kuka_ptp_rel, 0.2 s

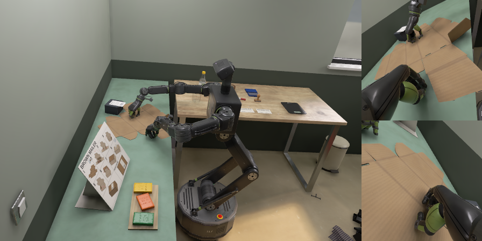R joints 70 37 -70 54 96 -56 -41, 642 -251 -1, 2 1 -100, 68 74 2, 12, tips 17 28 106, 17 66 108, 6 43 74, -10 40 66, -21 39 60. L joints 88 34 -105 102 75 -37 31, 473 20 15, -12 -11 -99, -69 73 0, 0, tips 14 -44 121, 22 -53 125, 3 -47 124, -13 -50 121, -28 -89 109. Torso joints 402. Base. Camera 459 1694 1130, -8 -86 -50, -99 4 9

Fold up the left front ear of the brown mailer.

R: GRIP(15.9)
L: PTP_REL {A1 -0.01, A2 -0.57, A3 0.14, A4 -0.56, A5 0.21, A6 -0.10, A7 -0.06}
L: GRIP(0.2)
